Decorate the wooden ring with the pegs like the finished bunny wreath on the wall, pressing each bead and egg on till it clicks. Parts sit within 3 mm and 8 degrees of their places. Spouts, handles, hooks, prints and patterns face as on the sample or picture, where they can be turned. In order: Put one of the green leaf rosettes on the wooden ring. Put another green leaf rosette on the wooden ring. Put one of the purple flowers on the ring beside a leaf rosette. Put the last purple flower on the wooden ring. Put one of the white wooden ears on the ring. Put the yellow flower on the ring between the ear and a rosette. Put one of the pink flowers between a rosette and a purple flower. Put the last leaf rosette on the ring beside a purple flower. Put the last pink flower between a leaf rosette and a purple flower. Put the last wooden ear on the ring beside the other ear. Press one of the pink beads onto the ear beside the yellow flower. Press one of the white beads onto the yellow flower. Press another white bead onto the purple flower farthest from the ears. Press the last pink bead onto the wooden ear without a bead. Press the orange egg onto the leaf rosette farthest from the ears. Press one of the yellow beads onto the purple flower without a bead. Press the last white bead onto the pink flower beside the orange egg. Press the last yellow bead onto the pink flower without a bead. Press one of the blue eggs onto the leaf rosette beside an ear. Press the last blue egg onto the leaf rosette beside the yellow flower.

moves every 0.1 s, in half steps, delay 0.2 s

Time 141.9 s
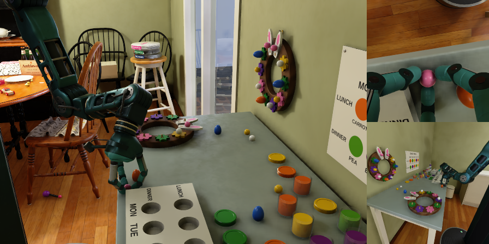C521 R455628452500600500551500586019t500482652i516509652m485509653e409581501

Rt500510495i487492493m514492492
Rt500520488i475485482m526485481
Rt500527482i467481473m534481472
Rt500526483
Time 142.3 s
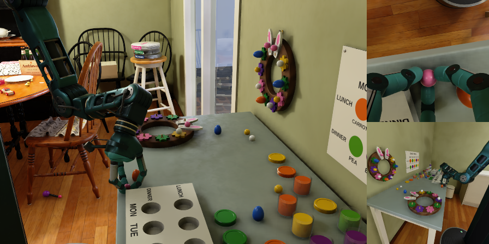C521 R455628452500600500551500586015t500484652i515508652m487508652e409581501

Ri469482475
Rt500525484
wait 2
R500478500
R501454504496500498500
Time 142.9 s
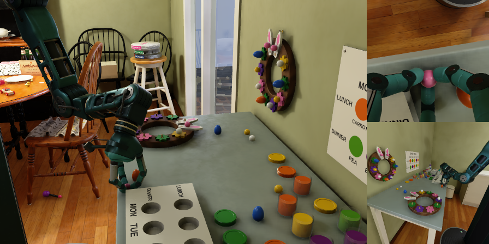C521 R455628452500600500551500586014t500485651i514508651m487507652e409581501

R506426518494494495500
R513414538491486491500
R524424567490476490500
R531448591492468489500
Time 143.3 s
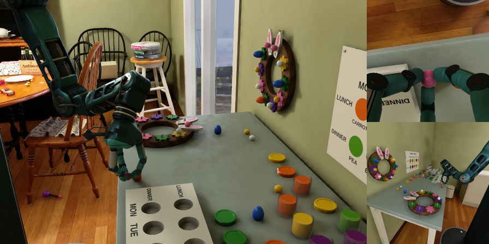C521 R457614455504600496547502588014t500485651i514508651m487507652e409582503

R536474605494462492500
R539490608496460495500
R540498609497458502500
R540500609497458507500
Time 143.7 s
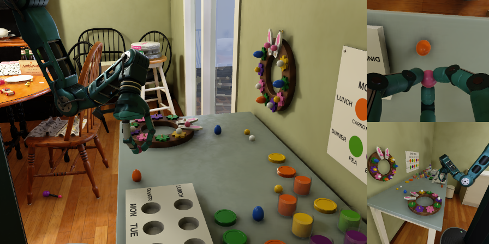C521 R464607475512599492524505597014t500485651i514508651m487507652e407584511

R542502608499458508500
R542502608501460509500
R542500608504460509500
R542498608509460509500
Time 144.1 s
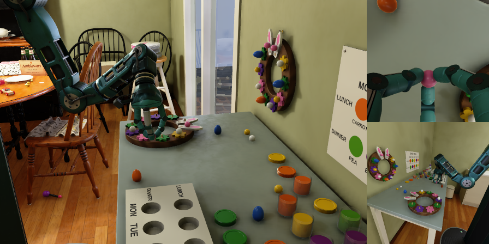C521 R472607498508599494494507600014t500485651i514508651m487507652e409583519

R542500608509460509500
R542500608506460508500
R543500610502462506500
R542500608501464504500
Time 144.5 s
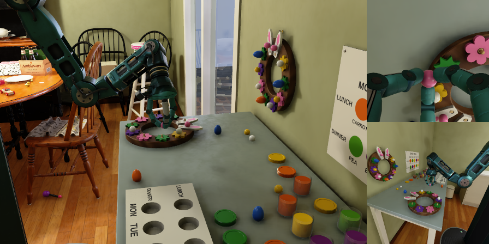C521 R481607520502600499466502594014t500485651i514508651m487507652e416580526

R540500609501466502500
R540500609503468500500
R540504609503470500500
R538510603502472499500
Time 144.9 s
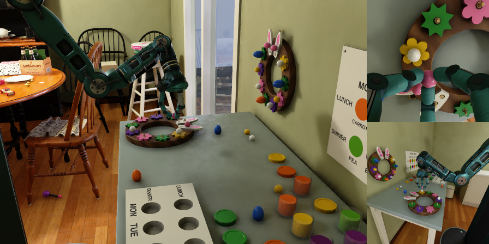C521 R489607543500600499444500583014t500485651i514508651m487507652e423575535

R532520585502476499500
R525528561502484499500
R512520531502492499500
hold
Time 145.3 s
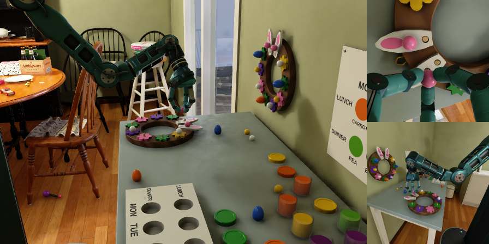C521 R496611561499600500430500572014t500485651i514508651m487507652e428569544

hold
hold
hold
R500522500500502500500
